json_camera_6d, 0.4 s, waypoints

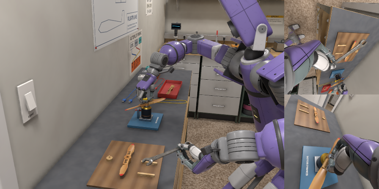R 19 40 1273, -1 93 36, -71 25 -66, 8, tips 17 30 107, 18 63 107, 7 43 73, -10 40 65. L 119 166 800, -53 -30 79, 1 -94 -35, 0, tips 16 -40 124, 24 -54 125, 6 -53 124, -10 -38 58. Base. Camera 583, 1 -94 -35
{"right": {"position": [0.019, 0.040, 1.273], "rotation": [0.704, 0.259, -0.661, -0.710, 0.249, -0.659], "gripper": 0.008, "thumb": [0.017, 0.030, 0.107], "index": [0.018, 0.063, 0.107], "middle": [0.007, 0.043, 0.073], "ring": [-0.010, 0.040, 0.065]}, "left": {"position": [0.119, 0.166, 0.800], "rotation": [-0.845, 0.176, -0.505, 0.012, -0.937, -0.348], "gripper": 0.000, "thumb": [0.016, -0.040, 0.124], "index": [0.024, -0.054, 0.125], "middle": [0.006, -0.053, 0.124], "ring": [-0.010, -0.038, 0.058]}, "base": [0.000, 0.000, 0.000]}

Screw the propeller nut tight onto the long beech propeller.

{"right": {"position": [0.017, 0.040, 1.271], "rotation": [0.998, 0.032, -0.060, -0.068, 0.356, -0.932], "gripper": 0.008, "thumb": [0.017, 0.031, 0.107], "index": [0.018, 0.063, 0.107], "middle": [0.007, 0.043, 0.073], "ring": [-0.010, 0.040, 0.065]}, "left": {"position": [0.119, 0.166, 0.800], "rotation": [-0.845, 0.175, -0.505, 0.013, -0.938, -0.347], "gripper": 0.000, "thumb": [0.018, -0.064, 0.113], "index": [0.021, -0.042, 0.120], "middle": [0.005, -0.042, 0.118], "ring": [-0.010, -0.038, 0.058]}, "base": [0.000, 0.000, 0.000]}
